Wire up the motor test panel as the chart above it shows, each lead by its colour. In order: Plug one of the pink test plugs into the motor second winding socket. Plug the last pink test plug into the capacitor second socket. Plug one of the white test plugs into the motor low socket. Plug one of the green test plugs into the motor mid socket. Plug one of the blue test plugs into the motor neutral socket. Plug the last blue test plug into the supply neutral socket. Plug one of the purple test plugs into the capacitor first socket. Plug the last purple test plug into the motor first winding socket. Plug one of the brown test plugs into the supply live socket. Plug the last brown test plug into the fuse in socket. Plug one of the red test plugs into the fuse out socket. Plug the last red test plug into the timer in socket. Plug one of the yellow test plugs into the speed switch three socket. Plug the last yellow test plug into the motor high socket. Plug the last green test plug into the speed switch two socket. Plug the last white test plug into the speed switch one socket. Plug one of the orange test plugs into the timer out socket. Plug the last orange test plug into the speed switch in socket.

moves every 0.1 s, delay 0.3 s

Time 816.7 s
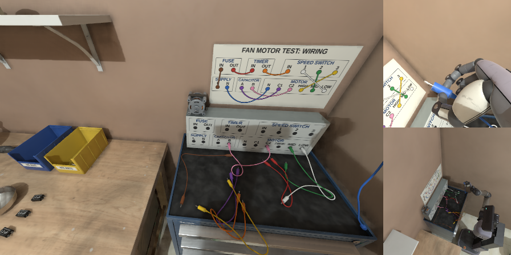C538 R597533310503520598599515494002t515528590i517547591m505538553r492536547e609571227 E506538

R449536519488497509500
R459545521488497508500
R470553522488497507500
R477558523489497506500e498503519
R483561523490497506500t504513494i501488492
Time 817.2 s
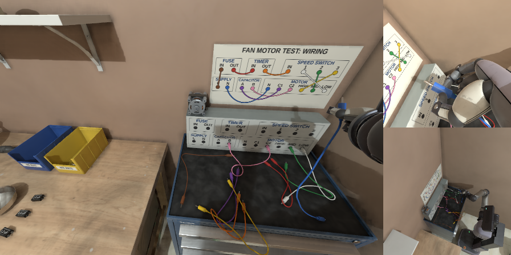C538 R576543316497533594596529493002t515528590i517547591m505538553r492536547e607558236 E506538

R487562524491496505500
R490562525491496505500
R493561526491497504500
R495561528491497504500
R497561530491496504500t500512494i503488493
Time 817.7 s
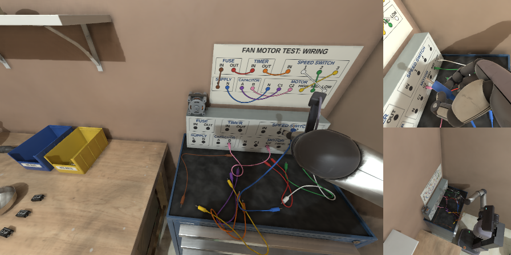C538 R567571327488547588593537493001t518529590i516547591m505538553r492536547e605559245 E506538

R499560531490496504500
R500559533490496504500
R500557535489496504500
R500556538488495504500e488510531
R500554541487494504500
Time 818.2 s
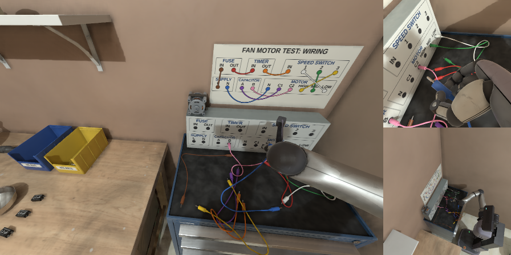C538 R566597340481557580591541492001t519529590i515547591m505538553r492536547e603562254 E506538

R500552543487494504500t499512494
R499548543487494504500
R498543542488494504500
R497535537490494504500
R497526530493495504500
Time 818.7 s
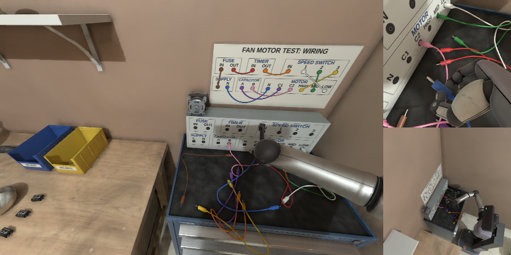C538 R566618354473568568589545491001t518529590i515547591m505538553r492536547e599565265 E506538

R498515519496497503500
hold
hold
Rt499512494i503488492
hold
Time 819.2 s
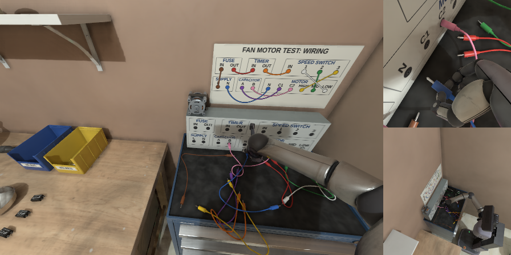C538 R565631367464574556587549491001t518529590i515547591m505538553r492536547e590569278 E506538

hold
hold
hold
R500499499
hold
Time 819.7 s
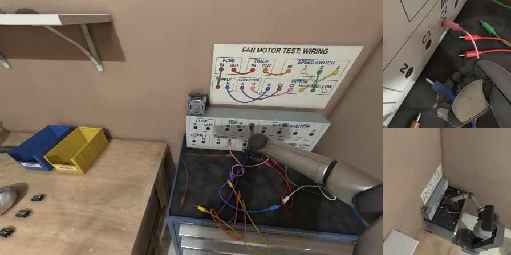C538 R565631367464574557587549491001t516529590i515547591m505538553r492536547e589569278 E506538

hold
hold
hold
hold
Rt499512494i503487491
hold
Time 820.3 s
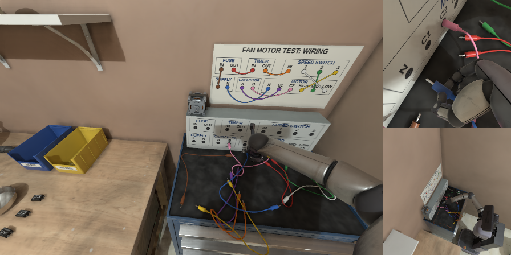C538 R566631367464574557587549491001t516529590i515547591m505538553r492536547e590569278 E506538

hold
hold
hold
hold
hold
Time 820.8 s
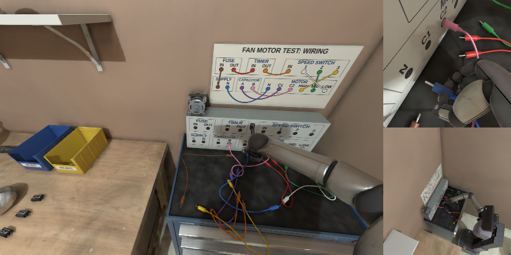C538 R566631367464574557587549491001t514529590i516547591m505538553r492536547e590569278 E506538

hold
hold
R498502506502506499500
R498505513504511499500
R498506516
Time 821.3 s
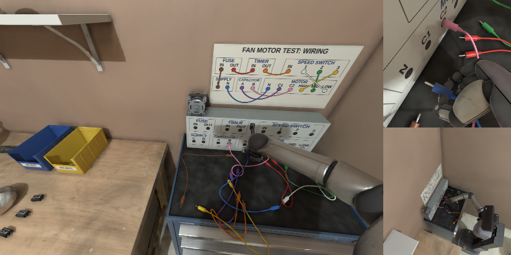C538 R566631367464574557587549491001t514529590i516547591m505538553r492536547e590569278 E506538

R498503515502506499500
R500501511
R500499507
R499499504
R499498503
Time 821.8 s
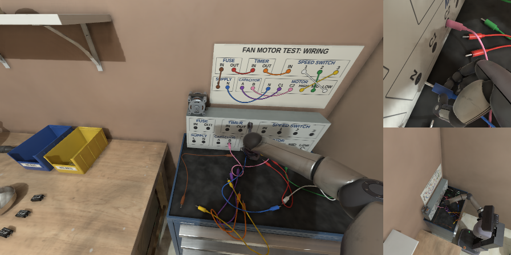C538 R566633373471573562586548484001t514529590i516547591m505538553r492536547e586570282 E506538

hold
R499497501
R499497500
R499496501
hold
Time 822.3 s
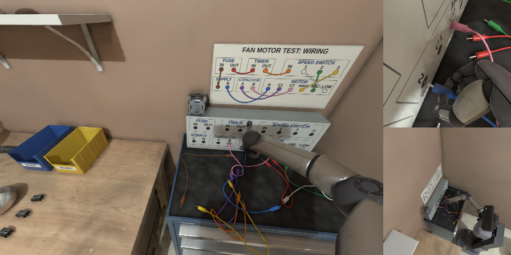C538 R566633375471573562586548484001t514529590i516547591m505538553r492536547e584571284 E506538

R499498501
hold
hold
hold
R499498499
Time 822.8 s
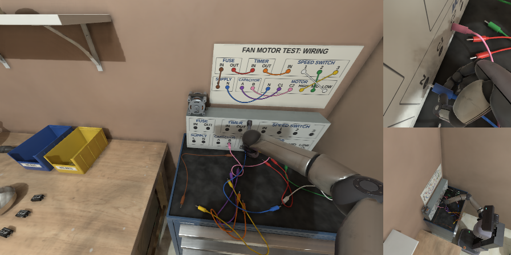C538 R566632375471573562586548483001t514529590i516547591m505538553r492536547e583571284 E506538

R500497499
hold
R500497500
R500498501501500500500
R499498502501501499500
R499498502502501496500
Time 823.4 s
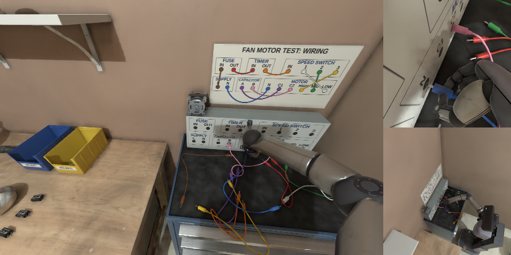C538 R566632375471573562586548483001t514528590i516547591m505538553r492536547e583571284 E506538

R499498503503501492500
R498498503503502488500
R498498504503502485500t503514493i502488493
R498498504503502483500
R498497504504501482500
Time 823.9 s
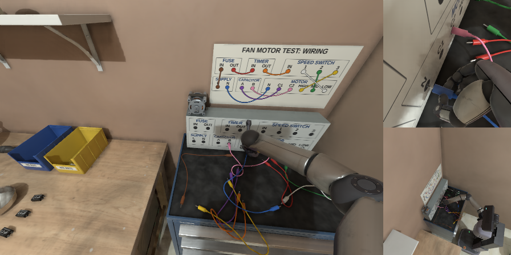C538 R567632376476573564588544484001t513529590i516547591m505538553r492536547e583570285 E506538

R498498503503501481500
R497497503503501481500
R497498504501500482500
R497498504499500484500
hold
